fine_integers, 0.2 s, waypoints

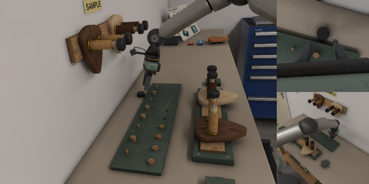R 689 -192 52, 25 11 -96, 34 -94 -2, 50. Base. Camera 430 763 482, 27 -87 -42, -96 -26 -9
68873,-19234,5242,-29995,-5240,-4192,5019,0,0,0

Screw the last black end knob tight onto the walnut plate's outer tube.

69367,-19479,5007,-30006,-5917,-4180,5019,26,23,1
